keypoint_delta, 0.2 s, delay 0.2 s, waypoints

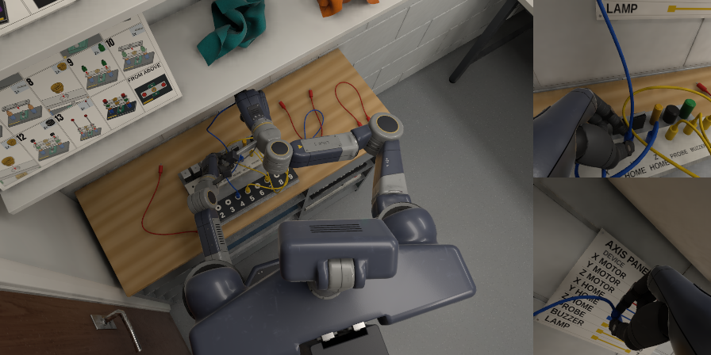R -69 1062 583, -26 76 60, -30 -65 70, 2, tips 16 35 124, 16 58 125, 6 45 63, -10 43 56, -22 42 51. L -117 1366 516, 54 77 35, 52 3 -86, 0, tips 15 -37 125, 16 -60 126, 7 -45 63, -10 -43 56, -22 -42 51. Base. Camera 1444, 1 95 32, 100 -1 0

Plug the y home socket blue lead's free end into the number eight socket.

R500500500498497503501503497t502516494i503485495m500499501r500499500l501499501 L502505502496503500500504493t500491498i501508498m500500500r500500501l501501500 B500500500
